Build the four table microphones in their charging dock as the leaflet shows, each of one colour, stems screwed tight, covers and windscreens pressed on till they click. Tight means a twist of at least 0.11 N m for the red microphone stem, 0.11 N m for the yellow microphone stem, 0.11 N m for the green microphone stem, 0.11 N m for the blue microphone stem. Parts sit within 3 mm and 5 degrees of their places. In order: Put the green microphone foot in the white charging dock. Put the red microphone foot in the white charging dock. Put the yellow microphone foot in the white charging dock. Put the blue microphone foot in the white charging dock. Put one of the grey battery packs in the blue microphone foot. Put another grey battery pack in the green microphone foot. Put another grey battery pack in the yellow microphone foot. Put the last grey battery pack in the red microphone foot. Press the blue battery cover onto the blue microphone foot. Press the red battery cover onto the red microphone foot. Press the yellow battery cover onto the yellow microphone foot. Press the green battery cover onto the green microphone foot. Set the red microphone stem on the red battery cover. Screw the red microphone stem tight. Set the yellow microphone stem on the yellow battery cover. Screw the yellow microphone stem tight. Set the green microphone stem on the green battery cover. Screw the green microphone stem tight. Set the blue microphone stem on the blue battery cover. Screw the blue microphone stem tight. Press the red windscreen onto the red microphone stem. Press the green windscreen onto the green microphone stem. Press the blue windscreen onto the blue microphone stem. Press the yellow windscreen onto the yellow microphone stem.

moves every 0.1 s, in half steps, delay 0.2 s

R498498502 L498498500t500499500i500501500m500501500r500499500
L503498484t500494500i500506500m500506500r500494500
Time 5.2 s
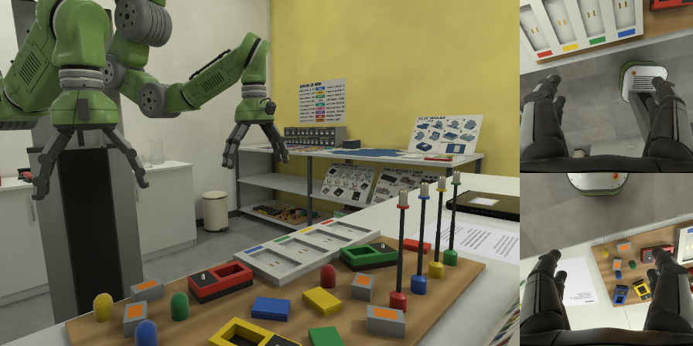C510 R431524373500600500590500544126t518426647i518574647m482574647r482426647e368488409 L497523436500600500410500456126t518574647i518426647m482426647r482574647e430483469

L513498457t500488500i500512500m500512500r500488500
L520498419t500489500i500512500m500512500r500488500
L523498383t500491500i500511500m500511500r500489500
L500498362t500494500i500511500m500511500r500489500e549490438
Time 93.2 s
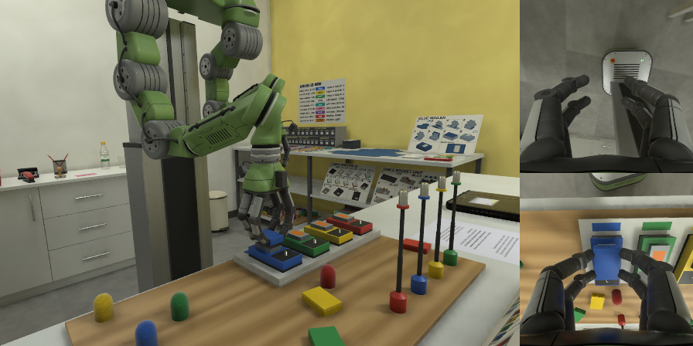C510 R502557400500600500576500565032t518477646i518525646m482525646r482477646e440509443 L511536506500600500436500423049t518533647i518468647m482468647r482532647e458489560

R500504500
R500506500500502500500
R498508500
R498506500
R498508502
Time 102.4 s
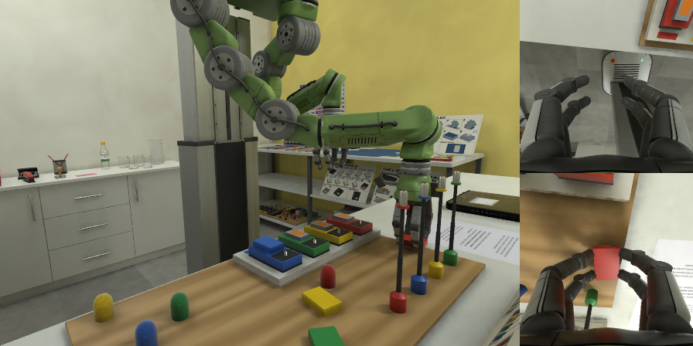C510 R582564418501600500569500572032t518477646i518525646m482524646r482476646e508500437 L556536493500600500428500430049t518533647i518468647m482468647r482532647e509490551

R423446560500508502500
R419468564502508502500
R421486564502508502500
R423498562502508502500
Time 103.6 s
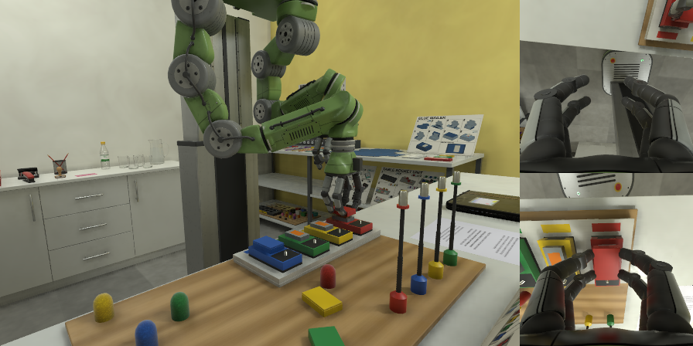C510 R552557442500600500576500565032t518477646i518525646m482524646r482476646e477510448 L556536493500600500428500430049t518533647i518468647m482468647r482532647e509490551

R500506500
R500508500
R500506500
R498506500
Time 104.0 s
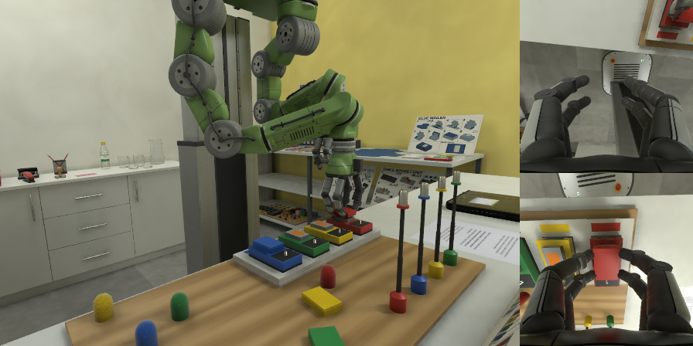C510 R552559442500600500576500565032t518477646i518525646m482524646r482476646e477510448 L556536493500600500428500430049t518533647i518468647m482468647r482532647e509490551

R498508500
R498510500
R500512500
R498514500
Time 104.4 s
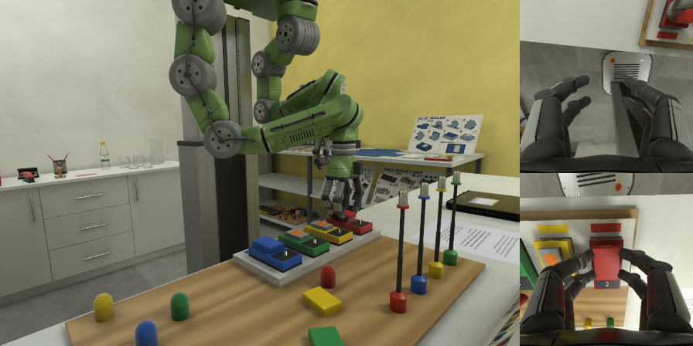C510 R552560442500600500576500565032t518477646i518525646m482524646r482476646e477510448 L556536493500600500428500430049t518533647i518468647m482468647r482532647e509490551

R498512500
hold
hold
hold
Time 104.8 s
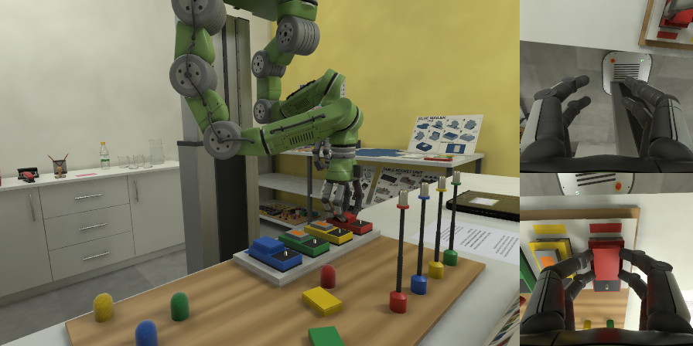C510 R552562442500600500576500565032t518477646i518524646m482524646r482476646e476511448 L556536493500600500428500430049t518533647i518468647m482468647r482532647e509490551

Rt500514495i500480493m500481494r500519494
R498504500t500505499i500493499m500493499r500507499
Rt500499500i500501500m500501500r500499500
R498502500t500499500i500501500m500501500r500499500
R498500500t500498500i500502500m500502500r500499500
R498496500t500498500i500502500m500502500r500498500
R498484500t500494500i500505500m500505500r500494500
R498470496t500490500i500510500m500510500r500489500
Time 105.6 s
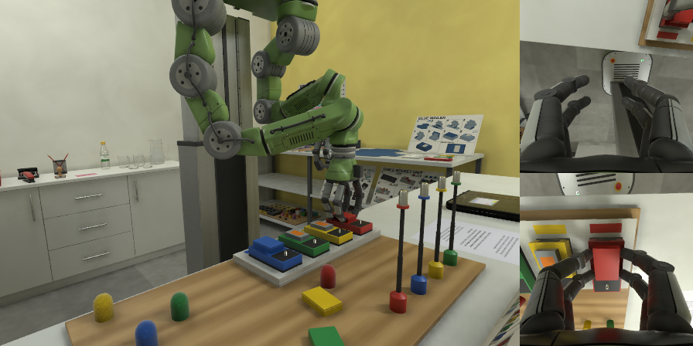C510 R552561442500600500576500565038t518473646i518528646m482528646r482473646e476511448 L556536493500600500428500430049t518533647i518468647m482468647r482532647e509490551

R493466483500502500500t500491500
R487472465i500506500
R478484440500504500500
R470494422500506502500
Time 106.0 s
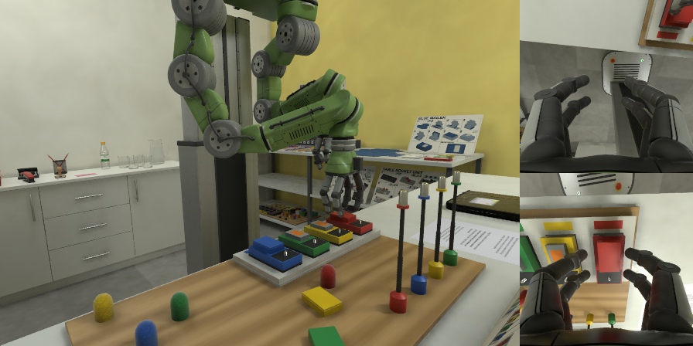C510 R551556439501600500577499564056t518464646i518536646m482536646r482464646e476510448 L556536493500600500428500430049t518533647i518468647m482468647r482532647e509490551

R465498405498508502500
R462500397498508500500
R462500393498508500500
R460500391498508500500
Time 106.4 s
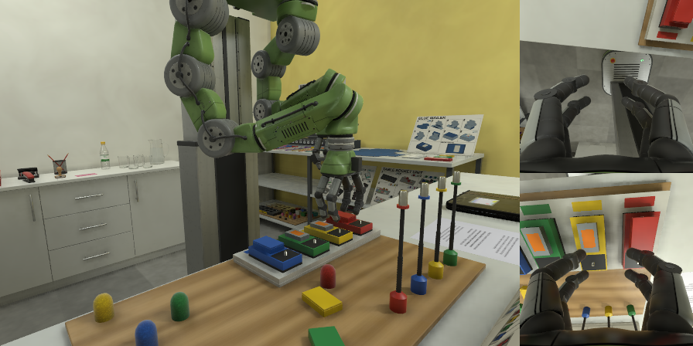C510 R544555421501600501580499560057t518463646i518537646m482537646r482463646e474509446 L556536493500600500428500430049t518533647i518468647m482468647r482532647e509490551

R460500391498508502500
R462500393498506502500
R462500393498506502500
R460500391498508500500
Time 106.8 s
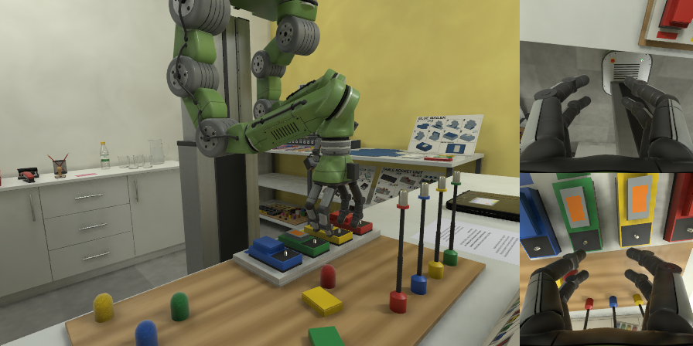C510 R535555396500600501583499556057t518463646i518537646m482537646r482463646e475509442 L556536493500600500428500430049t518533647i518468647m482468647r482532647e509490551

R460498391498508500500
R462500393498508502500
R465512403498506502500
R470524418498506500500
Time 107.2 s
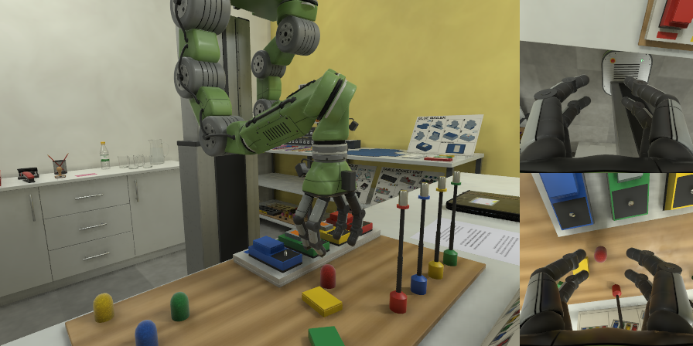C510 R528555376500600501586499551057t518463646i518537646m482537646r482463646e479507433 L556536493500600500428500430049t518533647i518468647m482468647r482532647e509490551

R478528440
R487524461498504500500
R493514481
hold
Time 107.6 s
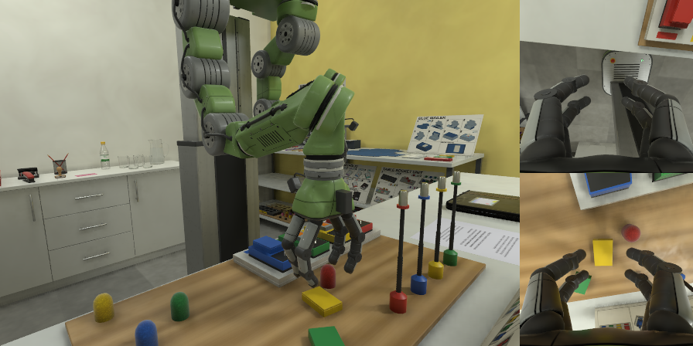C510 R523560363501600501587499549057t518463646i518537646m482537646r482463646e480506426 L556536492500600500428500430049t518533647i518468647m482468647r482532647e509490551

hold
R500498502
hold
hold
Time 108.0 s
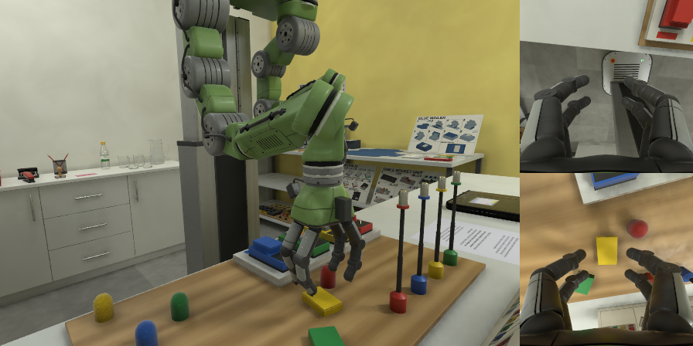C510 R523561362501600500588499548057t518463646i518537646m482537646r482463646e480506426 L556536493500600500428500430049t518533647i518468647m482468647r482532647e509490551

R500500502
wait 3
R500524504t500505500i500495500m500495500r500505500
R502548504
R502550504t500505500i500495500
R500534500t500505500i500495500m500495500r500505500
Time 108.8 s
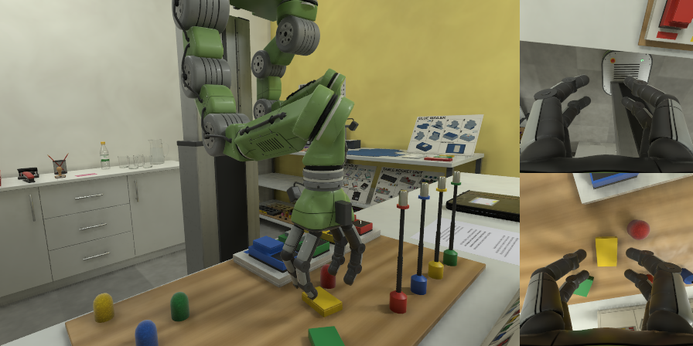C510 R523566363500600501588500548051t518467647i518534647m482534646r482466646e480507426 L556536493500600500428500430049t518533647i518468647m482468647r482532647e509490551

R498518502t500505500i500495500m500496500r500504500
R498506502498500500500t500505500i500495500m500496500r500505500
Rt500505500i500495500m500496500r500504500
Rt500505500i500495500m500496500r500504500
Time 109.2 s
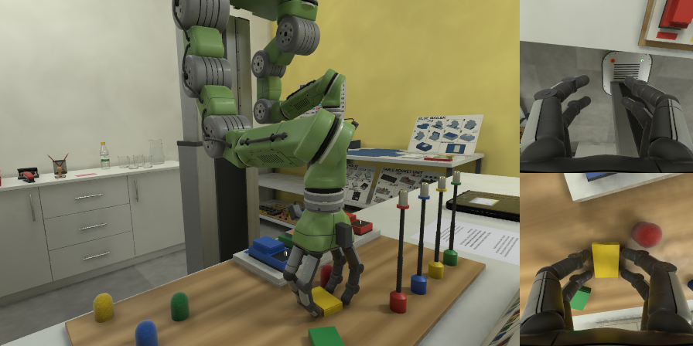C510 R523571363500600500588500548040t518473647i518529647m482529646r482471646e480508427 L556536493500600500428500430049t518533647i518468647m482468647r482532647e509490551

R500500500t500505500i500495500m500496500r500504500
Rt500499500i500500499m500496500r500504500
Rt500499500m500500501r500501501
Rt500508498i500489497m500491498r500509498
Rt500516495i500479494m500481494r500519494
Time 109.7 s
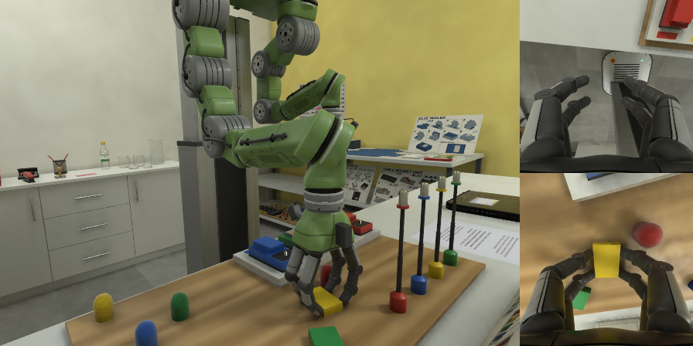C510 R523571363500600500587500548037t518474647i518527646m482526647r482474647e480508427 L556536493500600500428500430049t518533647i518468647m482468647r482532647e509490551

Rt500521492i500472490m500473489r500527489
R500496502m500474490
R500480502t500519493i500473490r500525490
R500462504
R502440520500498500500
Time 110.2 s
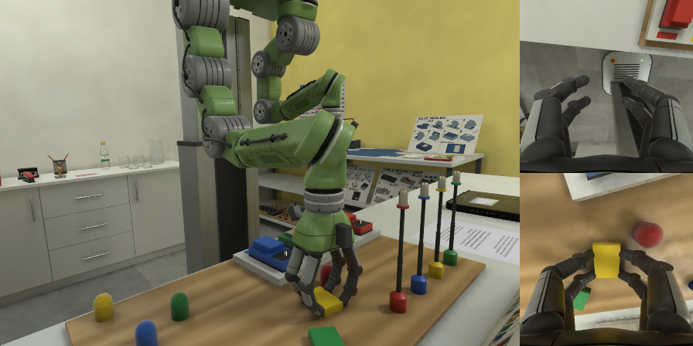C510 R523571363500600500588500548032t518477646i518525646m482525646r482476646e480508427 L556536493500600500428500430049t518533647i518468647m482468647r482532647e509490551

R505430542500496500500
R511438567500494500500
R515456589502492500500
R520478608502490502500
